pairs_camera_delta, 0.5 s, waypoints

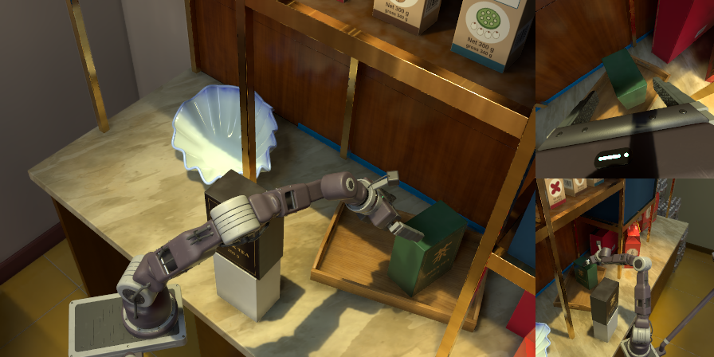R 310 89 1464, 64 29 71, 39 67 -63, 110. Camera 2263, 0 -69 -73

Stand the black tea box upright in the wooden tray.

position x=-166 y=-70 z=-81 rotation rx=-2.1 ry=+9.5 rz=+28.4
